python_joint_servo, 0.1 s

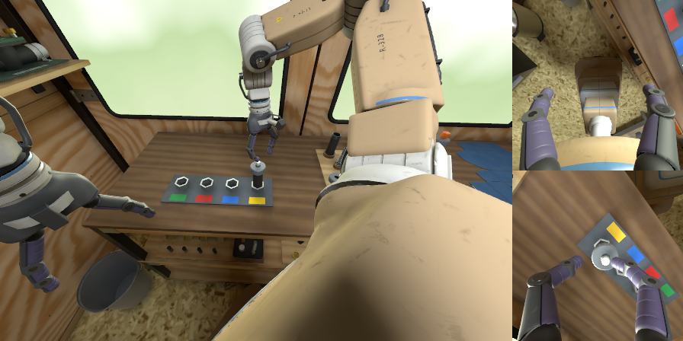R joints -30 135 23 108 -65 35 56, 327 -423 179, -14 3 -99, 19 98 0, 40, tips 0 -29 146, 0 27 146. L joints 135 -12 -106 81 -71 45 -86, 347 -1 253, 0 0 -100, 0 -100 0, 126, tips 0 75 146, 0 -74 147. Torso joints 430. Base. Head -52 45. Camera 79 -66 541, 43 -56 -71, -79 -62 0
right.servo_j([-0.523, 2.351, 0.399, 1.892, -1.139, 0.617, 0.982])
right.gripper.move(0.040)
right.move_thumb(0.000, -0.029, 0.146)
right.move_index(0.000, 0.027, 0.146)
left.servo_j([2.353, -0.202, -1.859, 1.414, -1.237, 0.782, -1.498])
left.gripper.move(0.126)
left.move_thumb(0.000, 0.075, 0.146)
left.move_index(0.000, -0.074, 0.147)
torso.move(0.430)
base.move(0.000, 0.000, 0.000)
head.move(-0.907, 0.786)

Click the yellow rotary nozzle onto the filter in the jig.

right.servo_j([-0.353, 2.243, 0.261, 1.964, -1.213, 0.561, 0.810])
right.gripper.move(0.043)
right.move_thumb(0.000, -0.031, 0.146)
right.move_index(0.000, 0.030, 0.146)
left.servo_j([2.354, -0.203, -1.859, 1.412, -1.237, 0.782, -1.498])
